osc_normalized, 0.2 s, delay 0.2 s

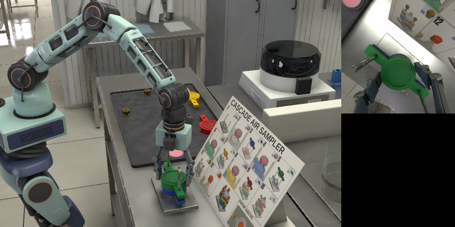R 264 -529 71, -1 1 -100, 57 -82 -2, 85. Base. Camera -413 -1474 910, 51 72 -47, 81 -58 -1

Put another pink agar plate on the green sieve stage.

[-0.002, -0.002, 0.019, 0.000, 0.000, 0.000, -0.42, 0.000, 0.000, 0.000]
